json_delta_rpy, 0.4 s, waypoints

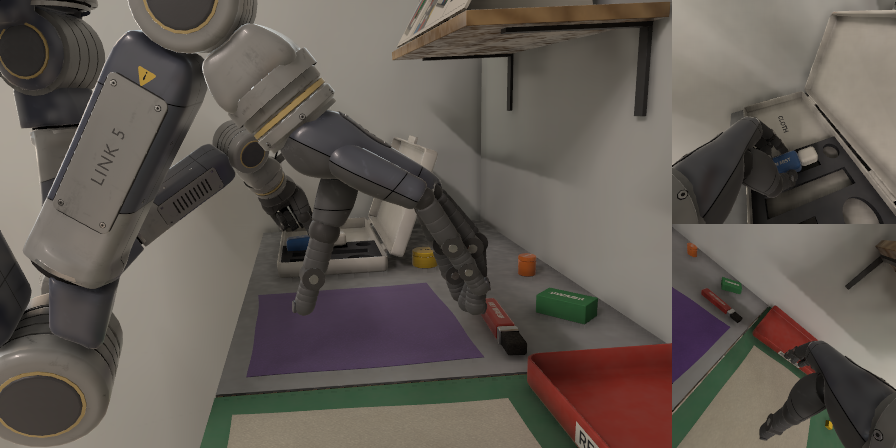R 448 -159 133, 0 0 -100, 100 0 0, 96, tips 15 -12 123, 21 106 124, 4 106 125, -13 107 122, -28 104 102. L 410 430 38, 47 1 -88, 1 -100 0, 14, tips 15 -26 124, 15 -65 125, 6 -45 63, -10 -42 56, -22 -41 51. Base. Camera 396 -544 274, 5 97 -22, 100 -6 -5

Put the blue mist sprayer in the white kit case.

{"right": {"position": {"x": 0.3, "y": -0.7, "z": -0.3}, "rotation": {"roll": 0.0, "pitch": -0.1, "yaw": 0.0}}, "left": {"position": {"x": 1.5, "y": 0.0, "z": -7.1}, "rotation": {"roll": 0.0, "pitch": 2.4, "yaw": 0.0}, "grip": 0.00, "thumb": {"thumb_x": 1.3, "thumb_y": -14.1, "thumb_z": -3.3}, "index": {"index_x": 2.2, "index_y": 14.5, "index_z": -4.4}, "middle": {"middle_x": 0.0, "middle_y": 0.0, "middle_z": -0.1}, "ring": {"ring_x": -0.2, "ring_y": -0.3, "ring_z": -0.1}, "little": {"little_x": 0.8, "little_y": 0.9, "little_z": 0.6}}, "base": {"forward": 0.2, "left": -0.1, "turn_left": 0.0}}
